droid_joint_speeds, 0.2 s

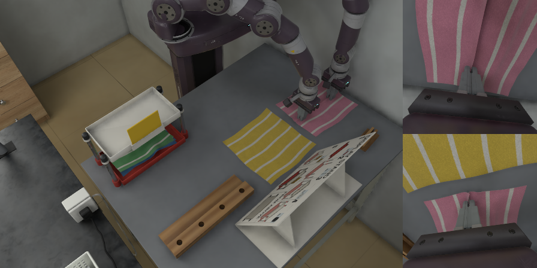R joints -45 77 28 44 1 31 -51, 395 144 14, 0 1 -100, -100 -10 0, 3. L joints 21 64 31 83 3 1 72, 382 312 13, 1 0 -100, -99 -10 -1, 4. Torso joints 845. Base. Camera 981 -606 1122, -54 27 -80, 54 84 -8

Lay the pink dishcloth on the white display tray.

[0.00, 0.00, 0.00, 0.00, 0.00, 0.00, 0.00, 0.95, 0.00, 0.00, 0.01, 0.00, 0.01, 0.00, -0.01, 0.93, 0.000, 0.000, 0.000, 0.00]
